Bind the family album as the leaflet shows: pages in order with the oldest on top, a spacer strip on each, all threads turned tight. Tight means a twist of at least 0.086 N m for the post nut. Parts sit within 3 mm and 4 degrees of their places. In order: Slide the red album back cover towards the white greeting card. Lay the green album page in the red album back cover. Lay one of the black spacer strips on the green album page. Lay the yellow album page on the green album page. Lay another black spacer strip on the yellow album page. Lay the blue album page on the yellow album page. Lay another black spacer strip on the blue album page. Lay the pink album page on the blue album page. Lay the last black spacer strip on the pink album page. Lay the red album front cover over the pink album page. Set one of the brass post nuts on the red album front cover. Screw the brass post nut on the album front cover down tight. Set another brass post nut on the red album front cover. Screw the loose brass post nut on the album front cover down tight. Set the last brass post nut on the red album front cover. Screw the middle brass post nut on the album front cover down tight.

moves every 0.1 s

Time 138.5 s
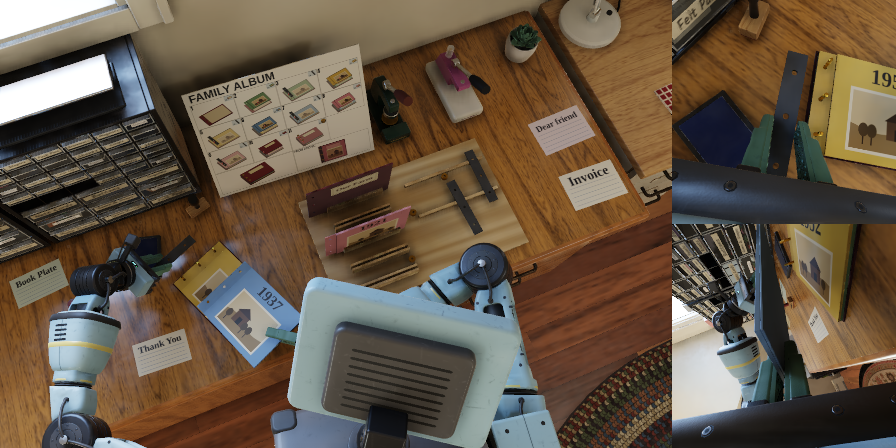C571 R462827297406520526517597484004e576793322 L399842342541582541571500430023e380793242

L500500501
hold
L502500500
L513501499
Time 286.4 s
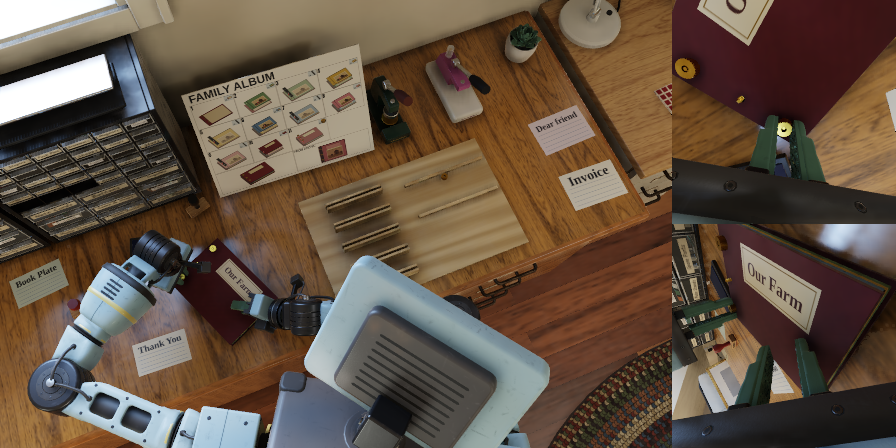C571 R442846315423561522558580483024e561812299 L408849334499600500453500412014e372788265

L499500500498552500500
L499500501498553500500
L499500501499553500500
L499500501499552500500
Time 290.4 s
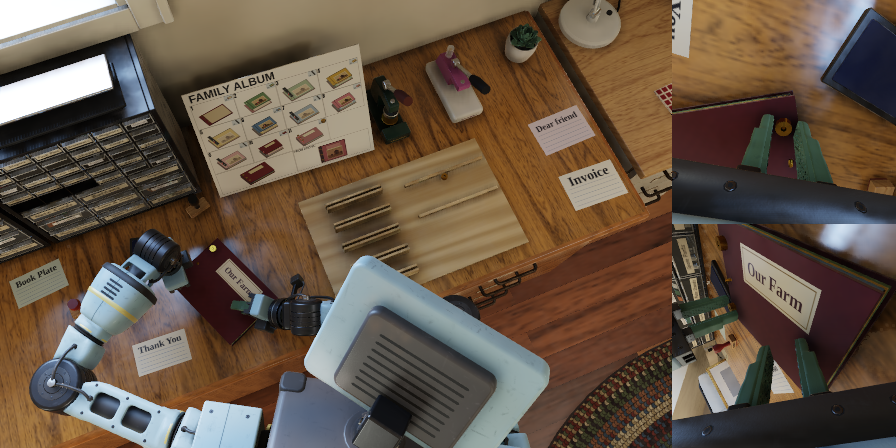C571 R442846315423561522558580483024e561812299 L408849334499600499452500588023e372790266

L499501500500491500500
L500501501499530499500
L500501501499549499500
L500501501499553500500
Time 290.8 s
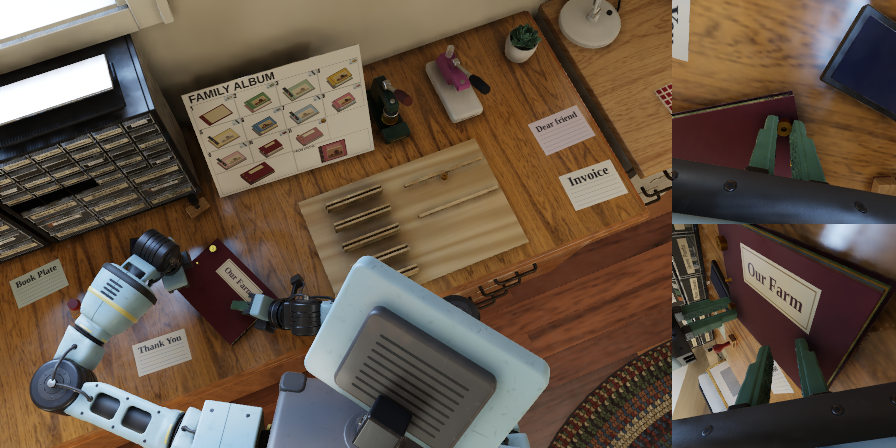C571 R442846315423561522558580483024e561812299 L408849334499600499464501593015e372790266

L500500500500552500500e499496500
L500500500499553499500
L500500500499553499500
L500500500499553499500
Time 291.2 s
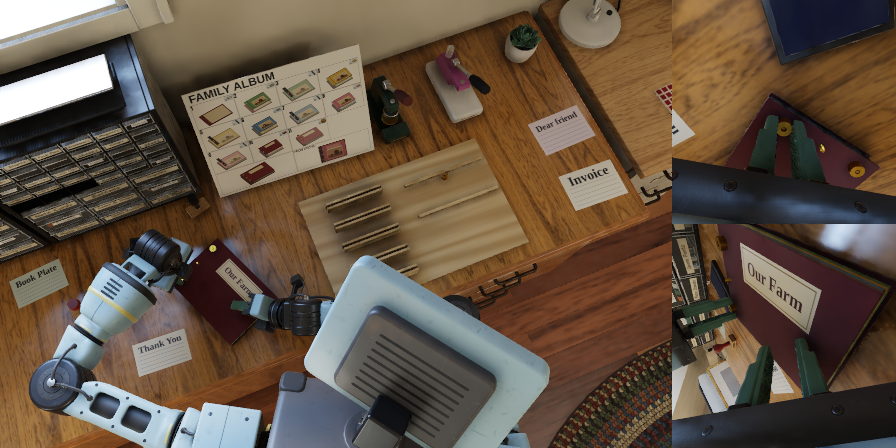C571 R442846315423561522558580483024e561812299 L408849334499600499549501587014e372789266

L500500500499552499500
L499500501499552500500
L499500501499552500500
L499500500499553500500
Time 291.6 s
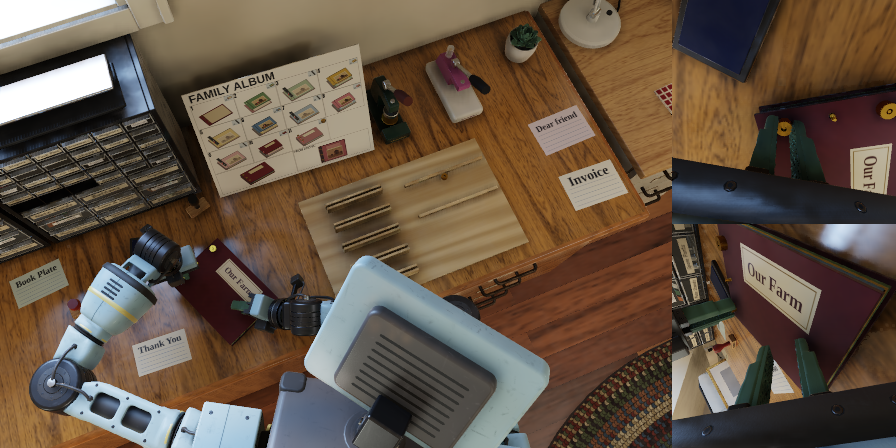C571 R442846315423561522558580483024e561812299 L408849334499600499596501528014e372790266

L500500500499553499500
L500500500499552499500
L500500500499552499500
L499500500500553499500
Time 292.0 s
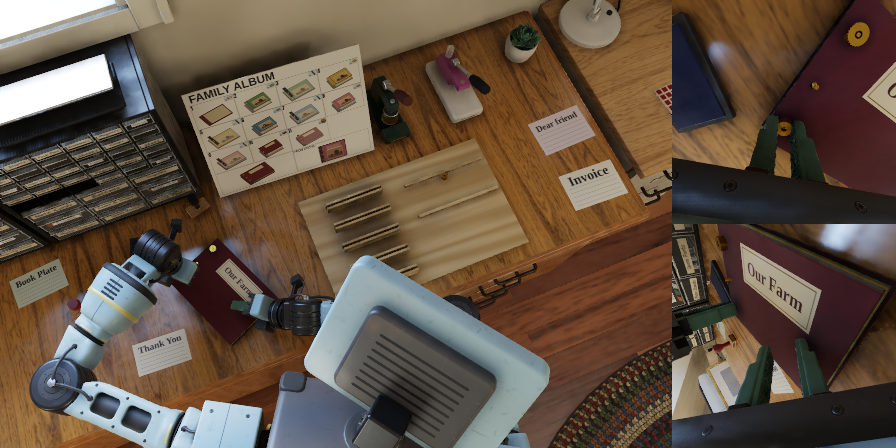C571 R442846315423561522558580483024e561812299 L408849334499600499588501452014e372790266

L499500500499553499500
L499500501499552500500e500497502
L500500501499552500500
L500500501499553499500
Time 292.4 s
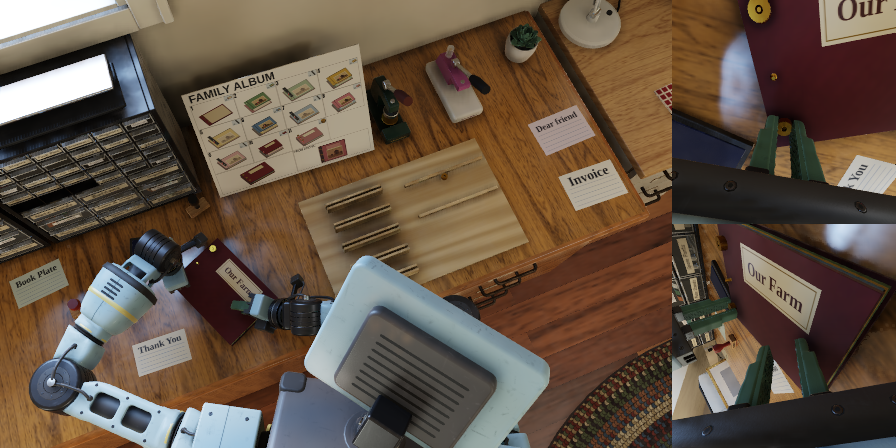C571 R442846315423561522558580483024e561812299 L408849334498600499528500404014e372789266

L499500500499553499500
L499500500499552499500
L499500500499552500500
L500500500499553500500
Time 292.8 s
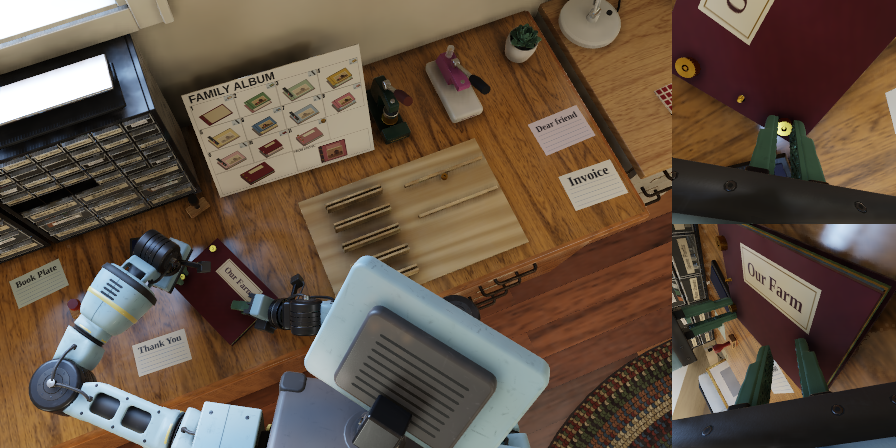C571 R442846315423561522558580483024e561812299 L408849334499600500453499412014e372789266

L500500501499553500500
L500500500499553500500
L499500500499553499500
L499500500498552500500
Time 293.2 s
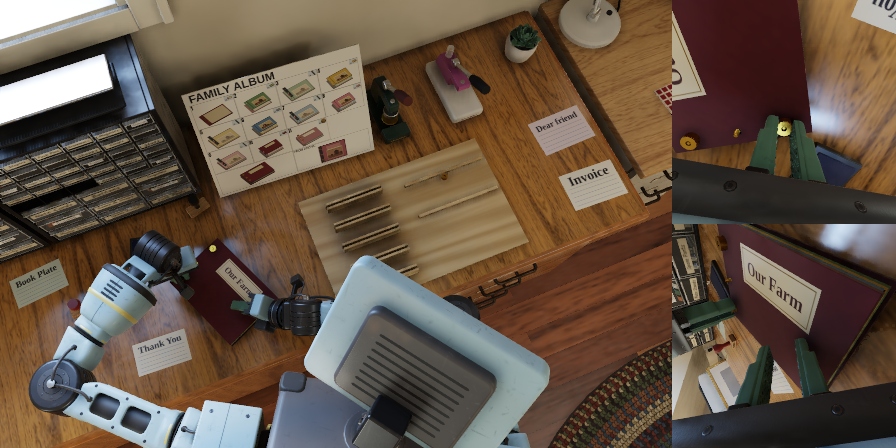C571 R442846315423561522558580483024e561812299 L408849334499600500404499471014e372790265

L499500500499552500500
L500500501499549500500e499496501
L500500501499531500500
L500500500500512500500
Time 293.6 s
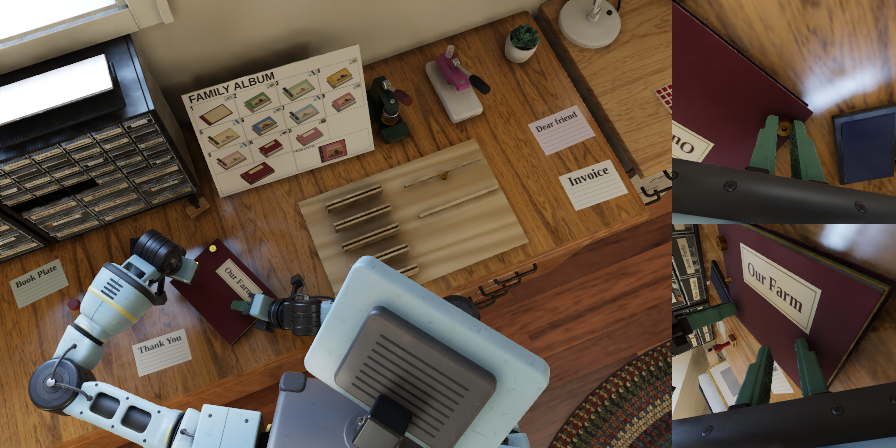C571 R442846315423561522558580483024e561812299 L408849334499600499406499535014e372789266

L499500500500502500500
hold
L499500500500496500510
L500500500500478500509
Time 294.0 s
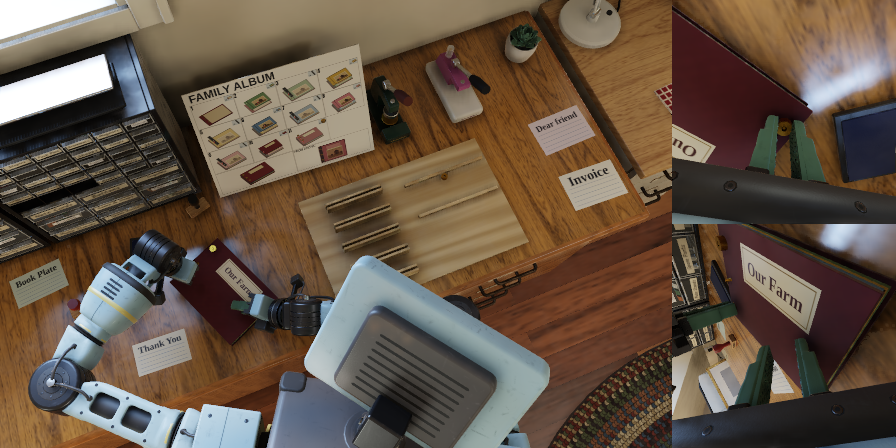C571 R442846315423561522558580483024e561812299 L408849334499600500406499535019e372789266

L500500500500459500500
L500501501501449501500
L500501501501447501500
L500500500501447500500
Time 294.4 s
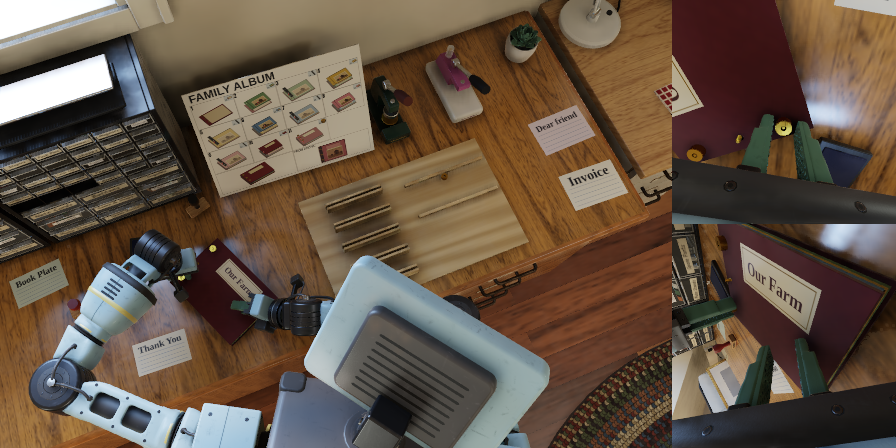C571 R442846315423561522558580483024e561812299 L408849334498600500405498468023e372789266

L500500500501448500500
L500500500501447500500
L500500501501447500500
L500501500500448500500
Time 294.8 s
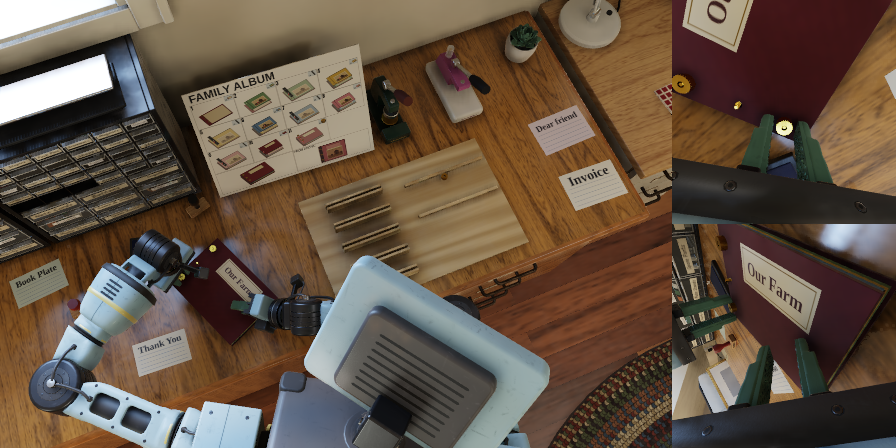C571 R442846315423561522558580483024e561812299 L408849334499600500456499410023e372789266

L500501500500448501500
L500500500501447501500
L500500500501447501500
L499500500501447500500
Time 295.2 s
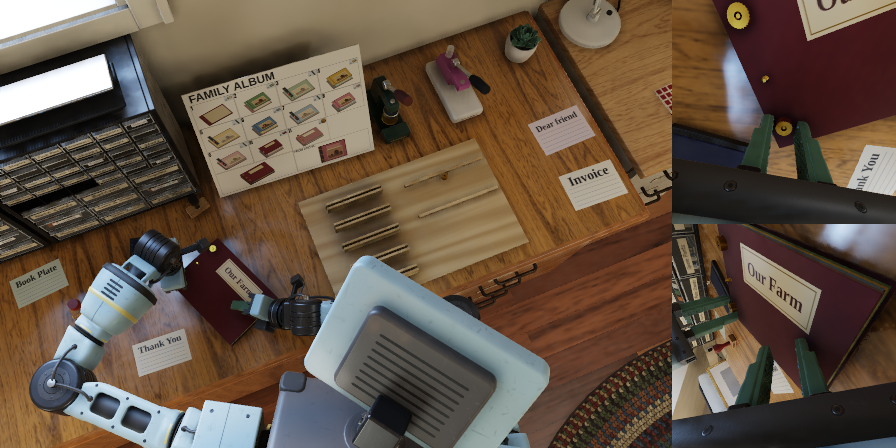C571 R442846315423561522558580483024e561812299 L408849334498600499532500405023e372790266

L500500501501448500500e499497500
L500500500501448501500
L500500501501448501500
L500501500501447500500
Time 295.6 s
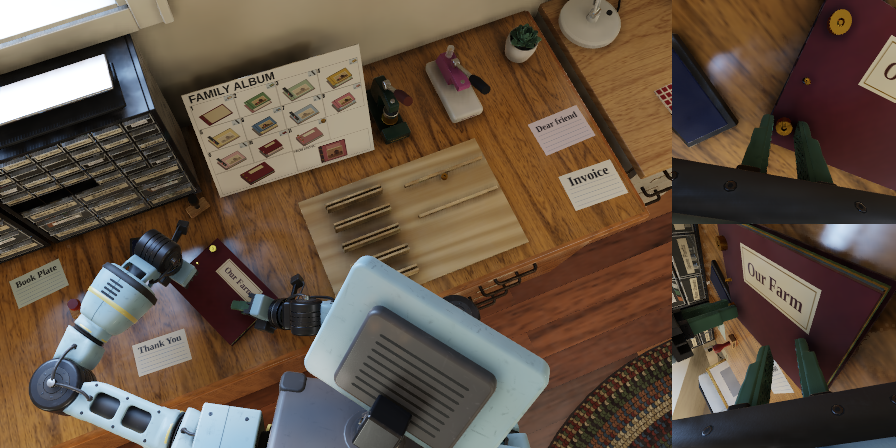C571 R442846315423561522558580483024e561812299 L408849334498600500589501454023e372789266

L500501500501447500500
L500500500501447500500
L499500500500447501500
L499500500500448501500
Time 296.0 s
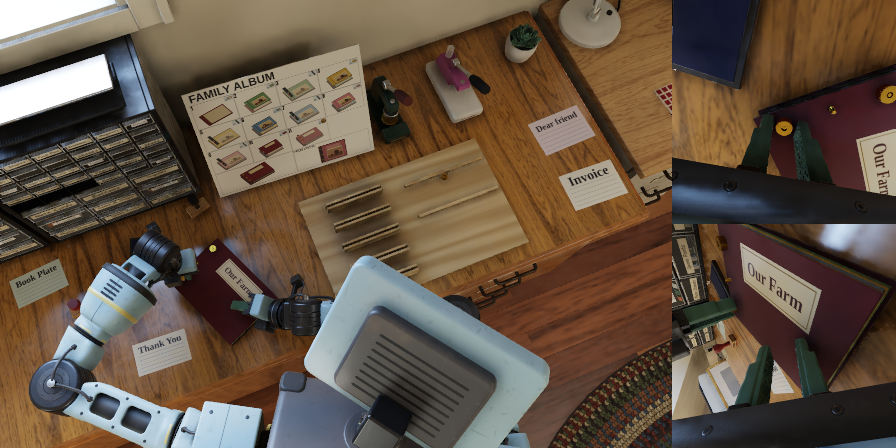C571 R442846315423561522558580483024e561812299 L408849334499600499595502531023e372790266

L500500501501448500500
L500501501501447500500
L500501500501447501500
L500500500501448501500e500498501
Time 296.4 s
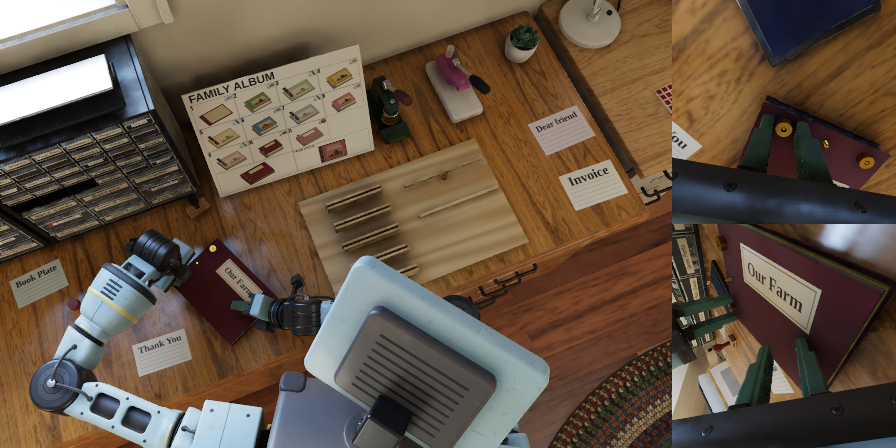C571 R442846315423561522558580483024e561812299 L408849334499600500546501589023e372790266

L500500500501447500500
L500500501501447500500
L500501500500448500500
L500500500500448500500
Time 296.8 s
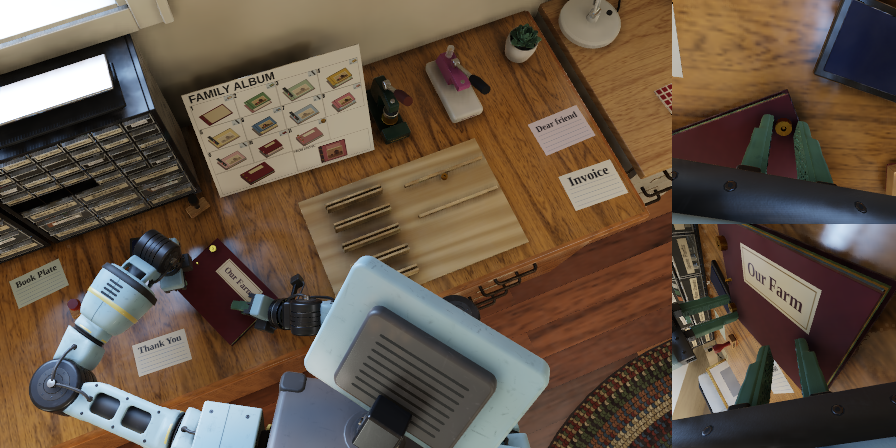C571 R442846315423561522558580483024e561812299 L408849334499600500470500595023e372790266

L500500500500455501477
L500500501500490501500
L500500501500530500500
L499500500499549499500
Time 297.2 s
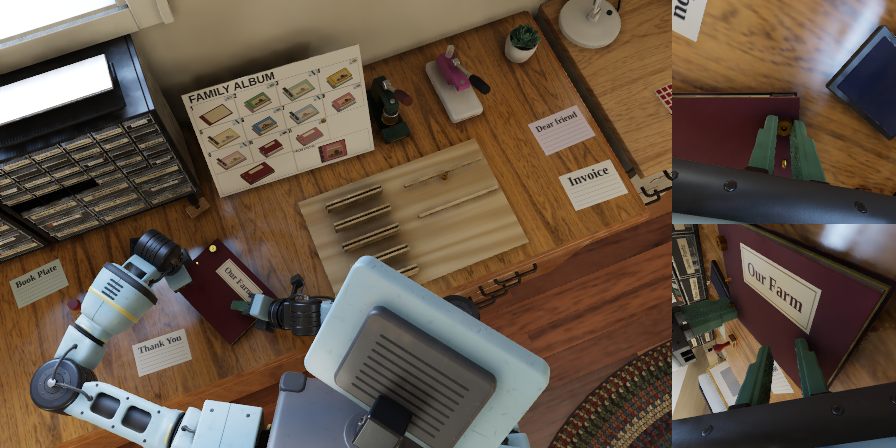C571 R442846315423561522558580483024e561812299 L408849334498600499455500589015e372790266

L499500500499553499500e499496500
L499500500499553499500
L499500501499552499500
L499500501499552500500
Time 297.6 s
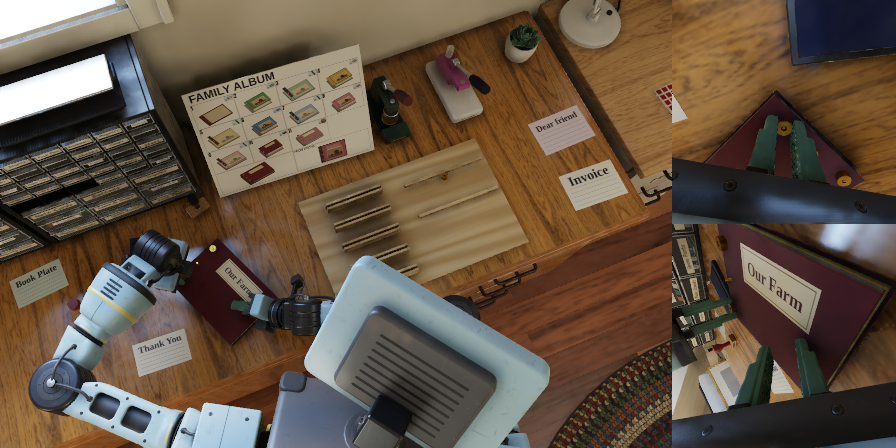C571 R442846315423561522558580483024e561812299 L408849334499600499531501595015e372789266

L499500501499553500500
L499500500499553500500
L499500500499552500500
L499500500499553500500
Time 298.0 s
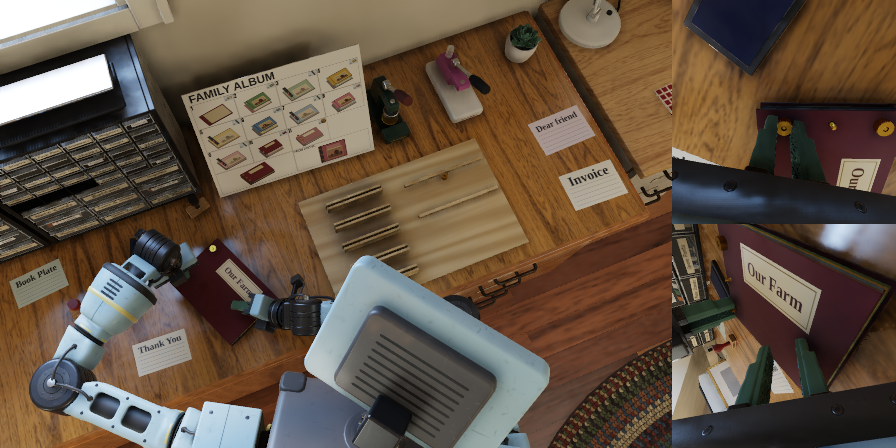C571 R442846315423561522558580483024e561812299 L408849334499600499589501546015e372789266

L500500501499553500500
L500500501499553499500
L499500501499552499500
L499500500500552499500
